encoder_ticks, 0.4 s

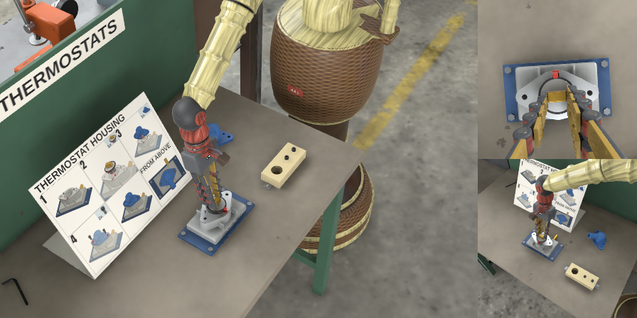R joints -4 55 2 69 15 53 85, 786 104 104, 0 20 -98, 100 0 0, 26. Torso joints 270. Camera 1595 789 1405, -54 -40 -74, -59 81 -1
2008,2674,2075,2838,2214,2653,3012,26,270

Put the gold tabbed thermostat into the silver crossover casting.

2008,2678,2080,2839,2217,2639,3018,0,270
